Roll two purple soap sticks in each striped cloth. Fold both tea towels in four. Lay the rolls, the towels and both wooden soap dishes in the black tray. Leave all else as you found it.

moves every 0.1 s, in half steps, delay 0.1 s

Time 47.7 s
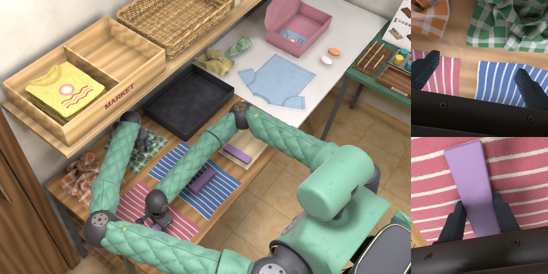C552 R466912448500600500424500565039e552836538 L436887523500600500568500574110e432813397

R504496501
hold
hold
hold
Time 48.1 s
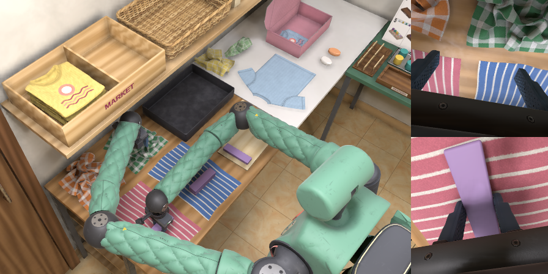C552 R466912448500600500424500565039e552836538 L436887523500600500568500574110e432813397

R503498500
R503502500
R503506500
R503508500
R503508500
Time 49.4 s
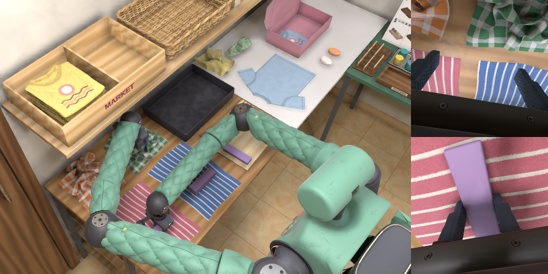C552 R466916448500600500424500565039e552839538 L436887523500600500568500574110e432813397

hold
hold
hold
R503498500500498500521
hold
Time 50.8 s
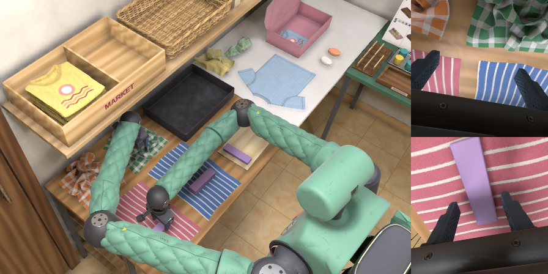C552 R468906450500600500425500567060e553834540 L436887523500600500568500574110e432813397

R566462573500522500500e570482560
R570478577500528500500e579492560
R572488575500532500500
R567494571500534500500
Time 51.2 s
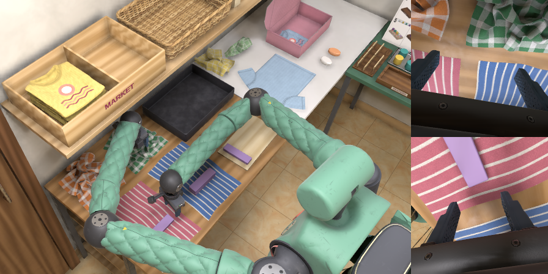C552 R480899464499600500438500578060e566830552 L436887523500600500568500574110e432813397

R569494573501534499500
R567494574501534499500
R569496576500534500500e592500543
R570496577500534500500e597498541
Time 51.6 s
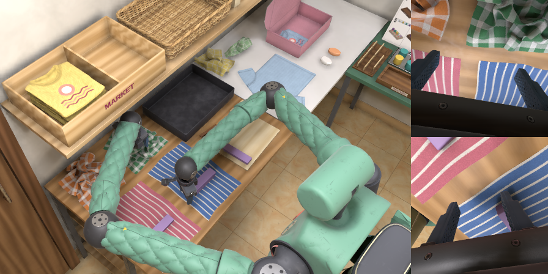C552 R494899479500600501459499591060e584830562 L436887523500600500568500574110e432813397

R572496575500534500500e594494536
R572496575499534499500
R569496573499532499500
R566498573501534499500
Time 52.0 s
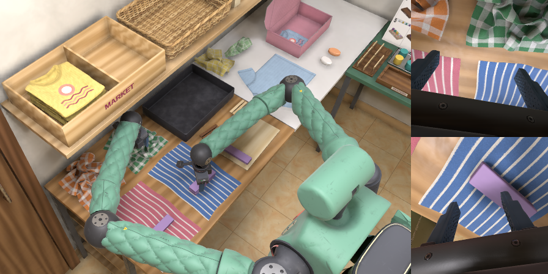C552 R508898495500600500482500598060e605828570 L436887523500600500568500574110e432813397

R569498573501534499500
R569500576500534500500e599492516
R572500575500534500500
R572500578501536499500
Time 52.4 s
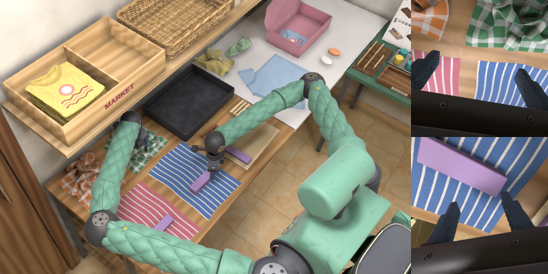C552 R522899511500600500506500600060e626828575 L436887523500600500568500574110e432813397

R572502575501536499500
R569504576500536500500
R567504571500536500500e590494496
R565504568500536500500e582492493
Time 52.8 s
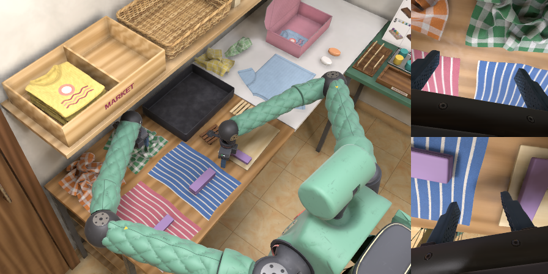C552 R536900527500600500531500595060e648826576 L436887523500600500568500574110e432813397

R559506563501536499500e573492493
R552512556501532499500e561498492
R546518548500526500500e547504490
R534534534500518500500e530510493
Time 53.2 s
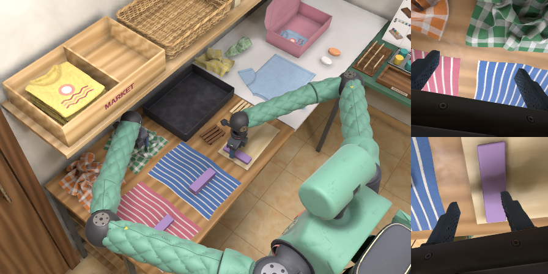C552 R548902540500600500553500585060e666824574 L436887523500600500568500574110e432813397

R524546524500512500500
R511548511
R504544501
R500526497
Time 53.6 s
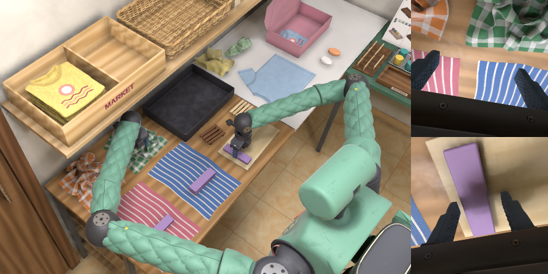C552 R552911544500600500559500581060e672826573 L436887523500600500568500574110e432814397

hold
hold
R501496496
hold
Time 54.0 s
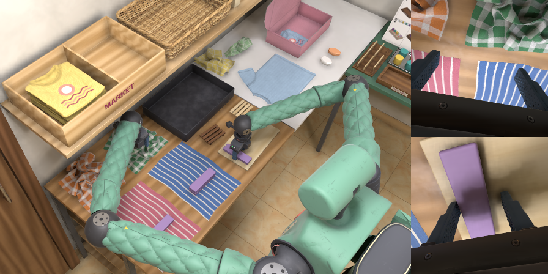C552 R552914544500600500559500581060e671828572 L436887523500600500568500574110e432814397

hold
R499498496
hold
R499496496
hold
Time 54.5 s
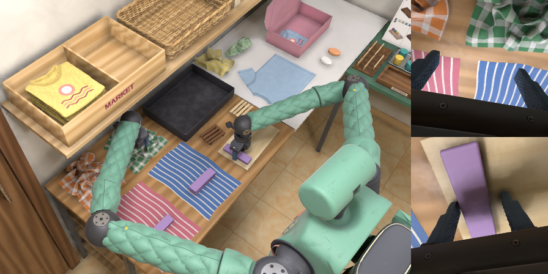C552 R552914544500600500558500581060e671828572 L436887523500600500568500574110e432814397

hold
hold
R500498497500500500470
hold
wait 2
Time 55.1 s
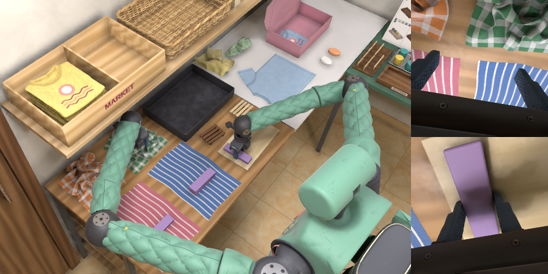C552 R552914544500600500558500581039e671828572 L436887523500600500568500574110e432814397

hold
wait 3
R500466497
R497438494
R490430490503494500500
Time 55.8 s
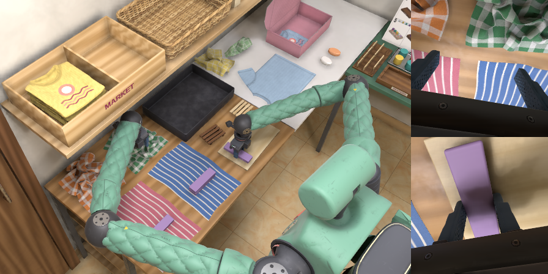C552 R552910544500600500559500581039e671827572 L436887523500600500568500574110e432814397

R481440479501488499500e470480510
R461450457500478500500
R441458434500472500500
R431474422500470500500
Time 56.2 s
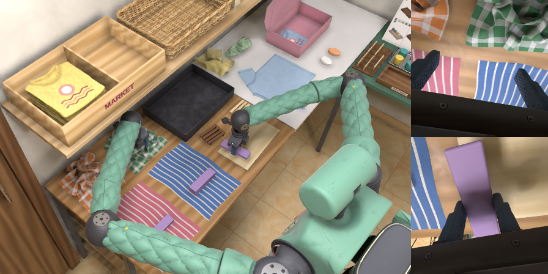C552 R546899538500600500549500587039e667823574 L436887523500600500567500574110e432813397

R431484424500470500500
R435490426500466500500e398510507
R441494431501466501500e402506503
R444496431501466501500
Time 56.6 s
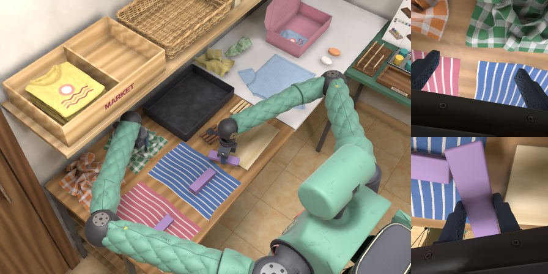C552 R533897523500600500528500596039e648825576 L436887523500600500568500574110e432813397

R443496433500466500500
R443496433500464500500
R441496434500464500500
R444496434500466500500e406506487
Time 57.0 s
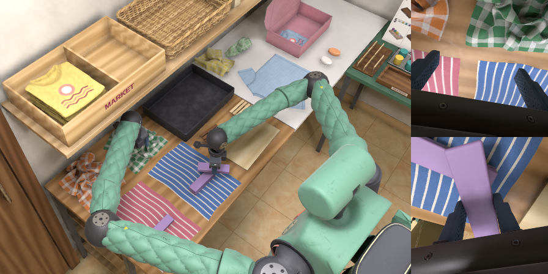C552 R521897510500600501504499600039e630827575 L436887523500600500568500574110e432813397

R444496434499466501500e408506483
R444496434499466501500e412506481
R443498430500466500500
R441498429501466501500
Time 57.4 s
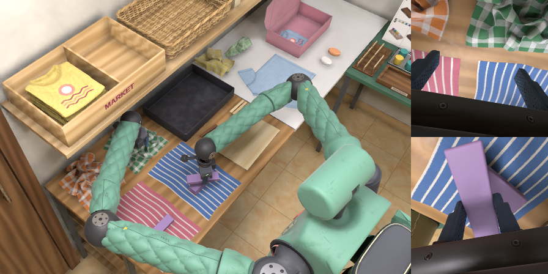C552 R509897497500600500480500598039e612827572 L436887523500600500568500574110e432813397

R440498427501466501500
R435498426500466500500
R434498422500466500500e399508457
R433500420499468501500e400504453
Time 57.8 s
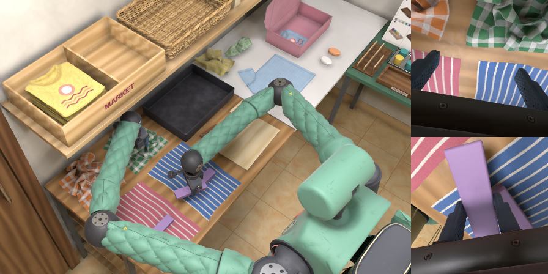C552 R496897482500600500456500590039e592829566 L436887523500600500568500574110e432813397

R435502420500468503500
R437504422501466501500
R440504427500466500500
R443506433500468500500
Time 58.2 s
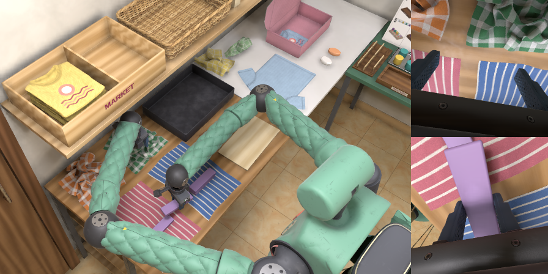C552 R482898466500600501436499577039e573829556 L436887523500600500568500574110e432813397

R450510440499474501500e436510451
R455516445499482501500
R460524452
R464534459500496503500
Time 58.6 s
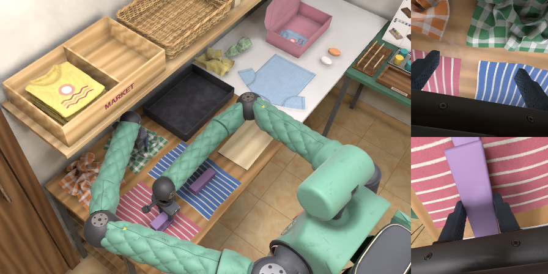C552 R472901454500600500425500566039e559830546 L436887523500600500568500574110e432813397

R468538464
R480524478501498501500
hold
R503498500
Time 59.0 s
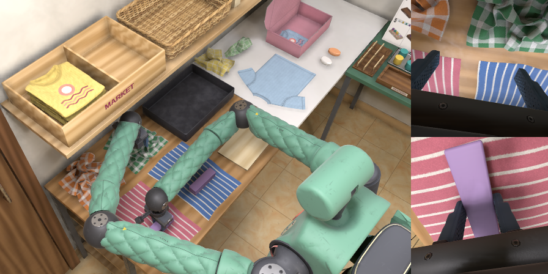C552 R466908448499600501424499565039e552835539 L436887523500600500568500574110e432813397

hold
hold
hold
R503496503
R504496504
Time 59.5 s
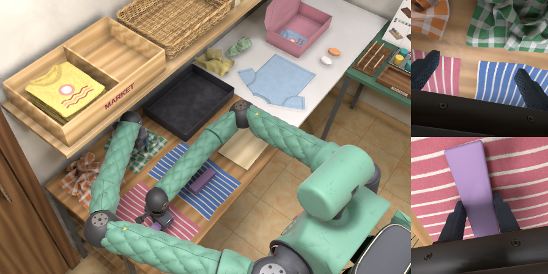C552 R466908448499600501424499565039e552835539 L436887523500600500568500574110e432813397

hold
hold
hold
hold
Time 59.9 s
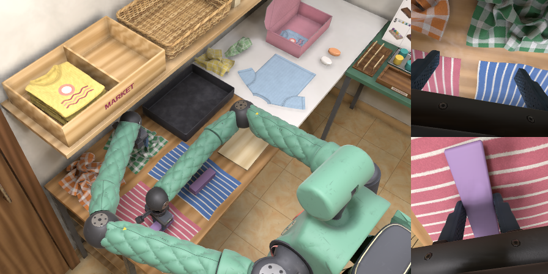C552 R466908449499600501424499565039e552835539 L436887523500600500568500574110e432813397

R503502500
R503506500499500501500
R503508500
R501508499
R501508499
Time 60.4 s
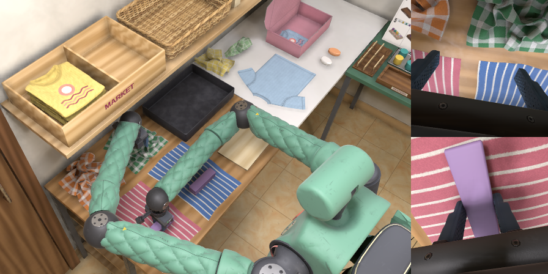C552 R466910449499600500424499565039e552836539 L436887523500600500568500574110e432813397

R501506499
R503506500
R503506500
R503496500
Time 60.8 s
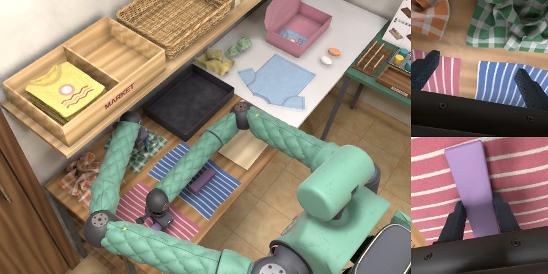C552 R466912449499600500424499565039e552837539 L436887523500600500568500574110e432813397

hold
R503496500
hold
hold
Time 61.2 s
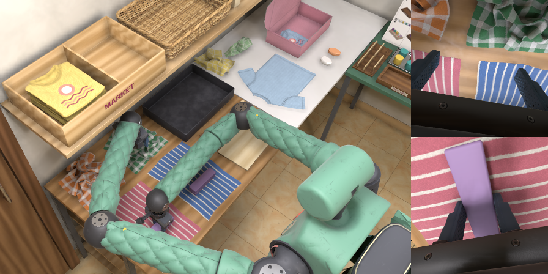C552 R466912449499600500424499565039e552837539 L436887523500600500568500574110e432813397

hold
R503498500500500500517
hold
hold
hold
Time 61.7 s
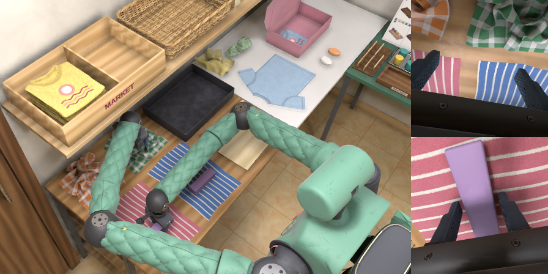C552 R466912449499600500424499565056e552837539 L436887523500600500568500574110e432813397

R503496500
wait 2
R503470500 L492496465500514500500
R504446499 L481496428500528500500
R506444497 L472496406500536500500
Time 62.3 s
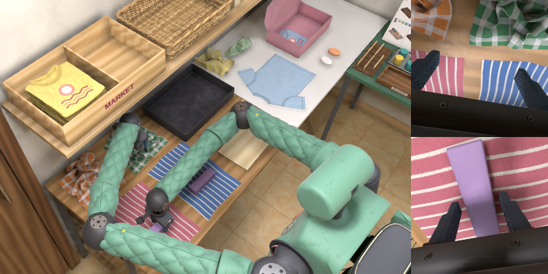C552 R466908449499600500424499565056e552837539 L434887518500600500572500569110e431813395

R511464497500500500494 L475498406500536500490e481502425
R523478503e511496511 L472500406500536500500e483500422
R535486507499500499489e519498515 L470500404500536500483e485502418
R548490508e524498521 L470496404500536500500e490502415
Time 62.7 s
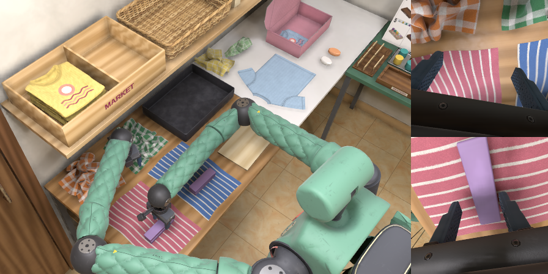C552 R469902449499600500424499565046e553833541 L428888499500600500587500548093e426812376

R558496506499500499496 L473502399499534501493e492506417
R558494503500500500500 L479500401500534500500e495504419
R555494504 L486500403499534499494
R551498499 L496502407499536499500
